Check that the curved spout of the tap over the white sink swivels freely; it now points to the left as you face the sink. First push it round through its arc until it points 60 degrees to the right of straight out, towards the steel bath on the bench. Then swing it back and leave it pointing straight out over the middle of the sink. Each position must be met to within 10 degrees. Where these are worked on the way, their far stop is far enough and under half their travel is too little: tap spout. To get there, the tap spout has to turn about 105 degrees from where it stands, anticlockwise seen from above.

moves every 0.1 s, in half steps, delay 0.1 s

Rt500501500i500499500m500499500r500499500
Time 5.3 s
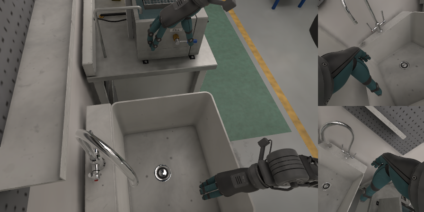C557 R515603372499600500401499483096t515488623i521606624m504606625r487607622e565575463 L557670285500600500599500517096t515512623i521394624m504394625r487393622e666653288

R496502489501496502500t500512501i500488501m500488500r500488500
R490504474502492506500t500511501i500486501
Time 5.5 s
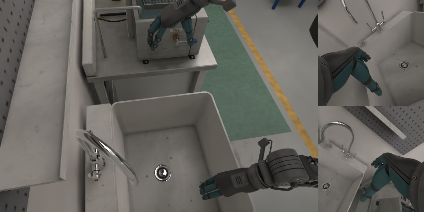C557 R515603372499600500402499483096t515489623i521604625m504605625r487606622e565575463 L557670285500600500599500517096t515512623i521394624m504394625r487393622e665653288

R482504447504484511500t500514501i500487501m500488500r500489500
R473504418505476517500t500512500i500490500m500488500r500488500
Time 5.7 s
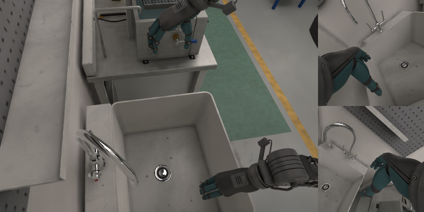C557 R514604368496600501402497479081t515499624i521593625m504595625r487596622e564575461 L557670285500600500599500517096t515512623i521394624m504394625r487393622e665653288

R471502400508472520500t500505500i500496500m500494500r500495500
R474502395509470522500t500505500i500497500m500495500r500495500
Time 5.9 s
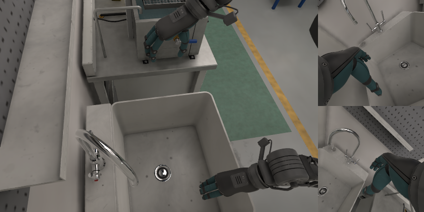C557 R510604356488599503406489467065t515507624i521586626m504587625r488588622e560575451 L557670285500600500599500517096t515512623i521394624m504394625r487393622e665653288

R477498396507470523500t500505500i500498500m500499500r500497500
R477498396505470524500t501520498i500490499m500495499
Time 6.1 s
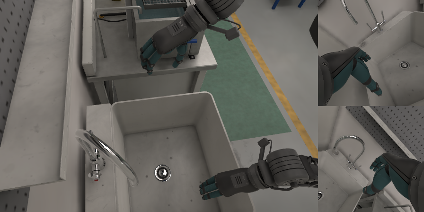C557 R507604347481598505410485459064t515507624i521586626m504587625r488587622e559574446 L557670285500600500599500517096t515512623i521394624m504394625r487393622e665653288

R479496396505470524500t500509500i500495500m500497500
R479498398507470523500t500496500i500501500m500499500
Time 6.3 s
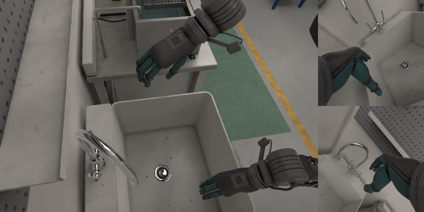C557 R505604336473596504417479449050t516518624i521580625m504584625r488585622e558574438 L557670285500600500599500517096t515512623i521394624m504394625r487393622e665653288

R478500400507470523500i500505500
R475504405505470524500
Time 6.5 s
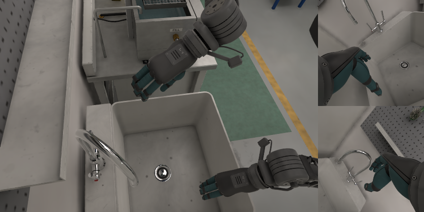C557 R502604326465593504425474439054t515515624i521582626m504584625r488585622e558573430 L557670285500600500599500517096t515512623i521394624m504394625r487393622e665653288

R475510411506472525500
R472514416506472525500
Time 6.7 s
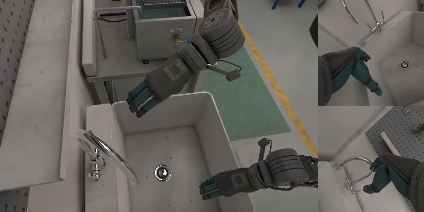C557 R499604315457590502434470431059t515510624i521584625m504584625r488585622e558573422 L557670285500600500599500517096t515512623i521394624m504394625r487393622e665653288

R472520423506472525500t500499500
R470524430505472524500e512506444
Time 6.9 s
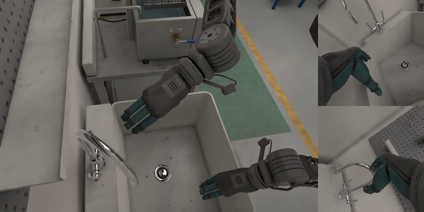C557 R496605307449586499444466424060t515510624i521584625m504584625r488585622e559574415 L557670285500600500599500517096t515512623i521394624m504394625r487393622e665653288

R469530438507472523500e513502448
R467534445508472525500
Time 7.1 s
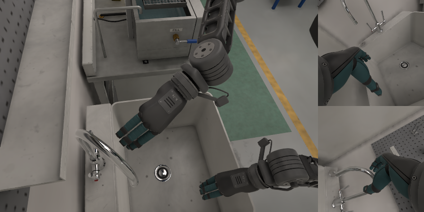C557 R492609298440580495458464417060t515509624i521584625m504584625r488585622e562574406 L557670285500600500599500517096t515512623i521394624m504394625r487393622e666653288

R467540454506472525500
R467546462506472525500
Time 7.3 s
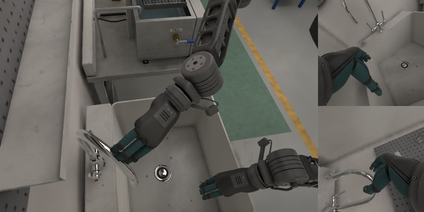C557 R489611293435576492467463413060t515509624i521584625m504584625r488585622e563575403 L557670285500600500599500517096t515512623i521394624m504394625r487393622e666653288

R468542472507474523500
R475538478506478519500
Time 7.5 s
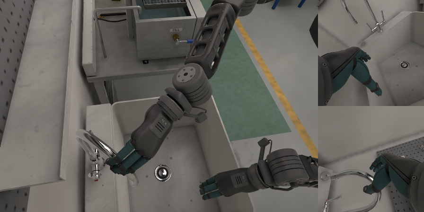C557 R485616289430570487480463409060t515509624i521584625m504584625r488585622e565578399 L557670285500600500599500517096t515512623i521394624m504394625r487393622e665653288

R481528487505486515500
R487524491503492510500
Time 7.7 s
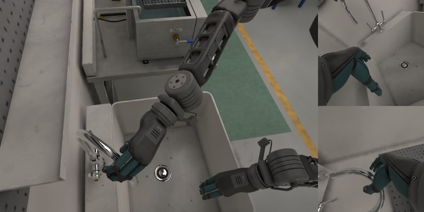C557 R483620287426565483490464407060t515509624i521584625m504584625r488585622e568582393 L557670285500600500599500517096t515512623i521394624m504394625r487393622e665653288

R493512496501496504500
R498504499
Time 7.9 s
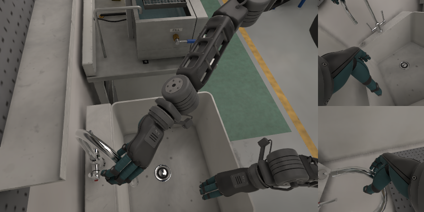C557 R482622286425563482492464407060t515509624i521584625m504584625r488585622e569583391 L557670285500600500599500517096t515512623i521394624m504394625r487393622e665653288

hold
hold
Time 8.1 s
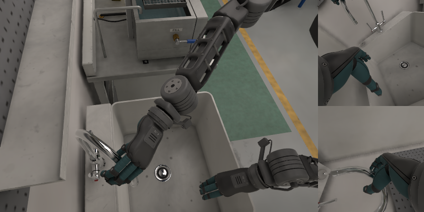C557 R481622286425563482492465407060t515509624i521584625m504584625r488585622e569582391 L557670285500600500599500517096t515512623i521394624m504394625r487393622e665653288

R501502502
R501506510
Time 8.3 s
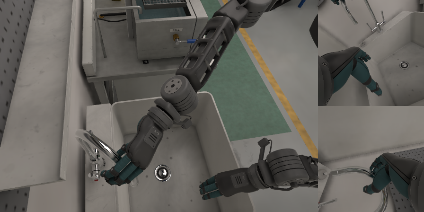C557 R482622286425564482492464407060t515509624i521584625m504584625r488585622e569583391 L557670285500600500599500517096t515512623i521394624m504394625r487393622e666653288

R501510525500498500500
R510510547502492501500
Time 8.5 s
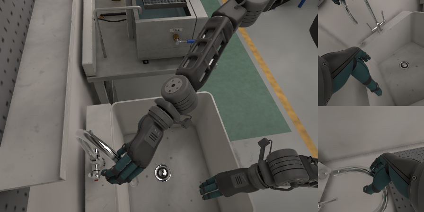C557 R482623289425563481493464407060t515509624i521584625m504584625r488585622e567583395 L557670285500600500599500517096t515512623i521394624m504394625r487393622e666653288

R519508563507484504500
R526502580514478504500e464448607
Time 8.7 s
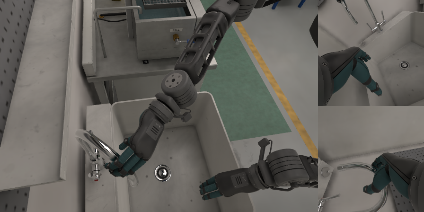C557 R483623293425563480496466406061t515509624i521586625m504584625r488585622e565584400 L557670284500600500599500517096t515512623i521394624m504394625r487393622e666653288

R527502590518472503500
R518502599518470505500i500498500
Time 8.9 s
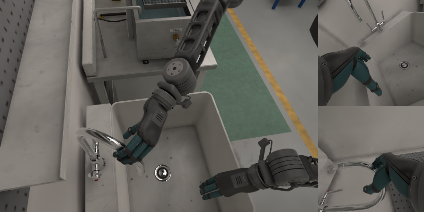C557 R487623303426563475508473404061t515509624i521586625m504584625r488585622e559575416 L557670284500600500599500517096t515512623i521394624m504394625r487393622e666652288

R508502600516470505500i500497500
R495498600516472505500
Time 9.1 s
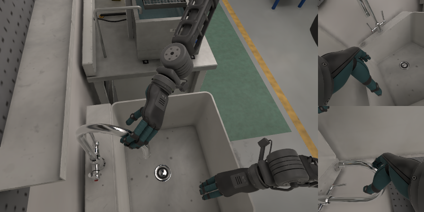C557 R488624311427562472517477404061t515509624i521585625m504584625r488585622e559572421 L557670285500600500599500517096t515512623i521394624m504394625r487393622e666652288

R482498598515472508500i500498501
R466498594513474509500i500500501
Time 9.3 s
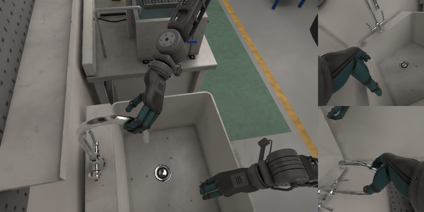C557 R487623321428562468527483405060t515509624i521584625m504584625r487586622e559564428 L557670285500600500599500517096t515512623i521394624m504394625r487393622e666652288

R456498589513476509500i500501500r500498500
R443498580512478511500r500497500
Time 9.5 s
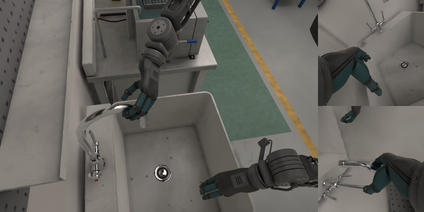C557 R484623331429561464537489408060t515509624i521584626m504584625r488587622e559558432 L557670285500600500599500517096t515512623i521394624m504394625r487393622e666652288

R434498570510480512500
R430500557507484510500
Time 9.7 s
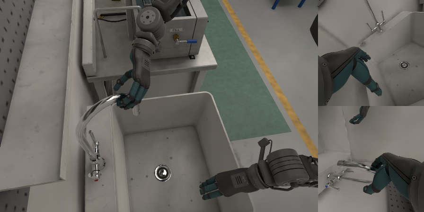C557 R477623339430560461545494411060t515509624i521584625m504584625r488586622e560557432 L557670285500600500599500517096t515512623i521394624m504394625r487393622e666652288

R433500541507486510500r500497499
R448502528504490507500
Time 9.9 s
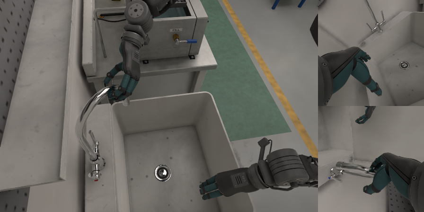C557 R470623345430558458550498413060t515509624i521584625m504584625r488586622e559559430 L557670285500600500599500517096t515512623i521394624m504394625r487393622e666652288

R467500514502494506500
R483500507r499498500
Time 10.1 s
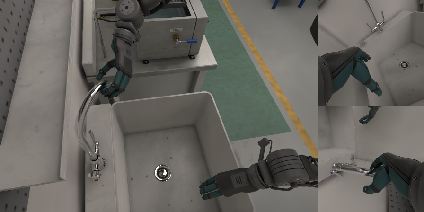C557 R465623347430557457553501415060t515509624i521584625m504584625r488584621e559564427 L557670285500600500599500517096t515512623i521394624m504394625r487393622e666652288

R492498502
hold
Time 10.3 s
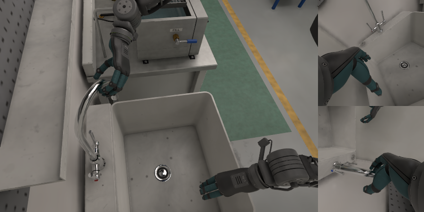C557 R464623348430557456554502416060t515509624i521584625m504584625r487584621e559566425 L557670285500600500599500517096t515512623i521394624m504394625r487393622e666652288

hold
R505500490502502499500r500499501
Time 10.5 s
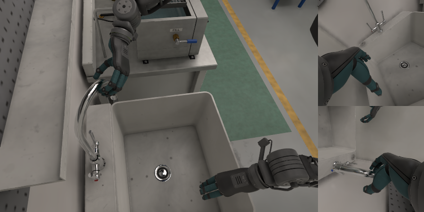C557 R464623348430557457554502416060t515509624i521584625m504584625r487584621e559566425 L557670285500600500599500517096t515512623i521394624m504394625r487393622e666652288

R513500479r500500501
R529498466499502498500
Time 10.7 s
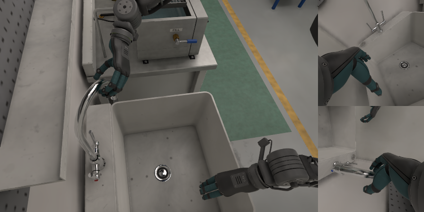C557 R464623346430557458553502415060t515509624i521584625m504584625r487583622e559566425 L557670285500600500599500517096t515512623i521394624m504394625r487393622e666652288

R546498459498506494500r500501500
R559498455496510493500r500501500
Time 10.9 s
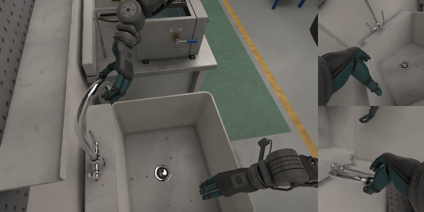C557 R468623342430557458552501415061t515509624i521584625m504584625r487584622e559564425 L557670285500600500599500517096t515512623i521394624m504394625r487393622e666652288

R566498450495512491500
R564498443493514490500
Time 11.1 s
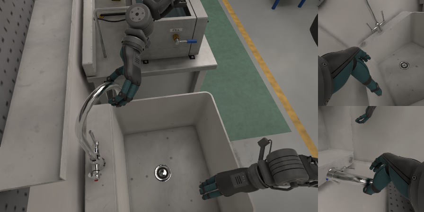C557 R475623338430559460548499413062t515508624i521584625m504584625r487584622e559559427 L557670285500600500599500517096t515512623i521394624m504394625r487393622e666652288

R557496434493516490500t500502500
R549496428493516490500
